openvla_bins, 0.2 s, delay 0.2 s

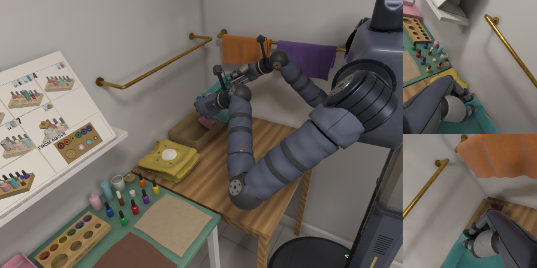R 118 -238 1199, -89 44 12, 1 -25 97, 0, tips 15 39 124, 22 51 126, 4 48 125, -13 47 122, -27 49 109. L 3 -132 1064, -10 -27 96, 85 -52 -6, 0, tips 15 -39 125, 21 -51 126, 3 -47 125, -13 -47 122, -28 -49 109. Base. Camera 858, -8 -81 -58

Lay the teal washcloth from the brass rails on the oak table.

138 140 122 123 132 122 0 128 128 128 128 128 128 128 128 128 128 128 128 128 128 128 138 140 122 123 133 122 0 128 128 128 128 128 128 128 128 128 128 128 128 128 128 128 128 128 128
